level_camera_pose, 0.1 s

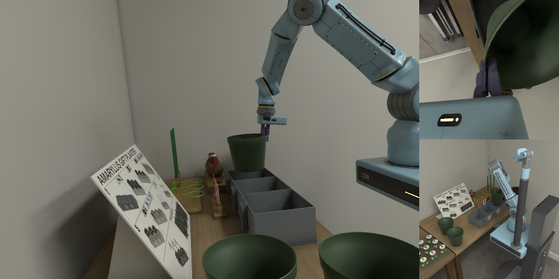R 194 145 1047, -13 99 -2, -99 -13 -8, 2. Base. Camera 369, -1 12 99, 100 9 0
R549536512487599498401487492002 B500500500

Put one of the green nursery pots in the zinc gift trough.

R548538512487599498401487492000
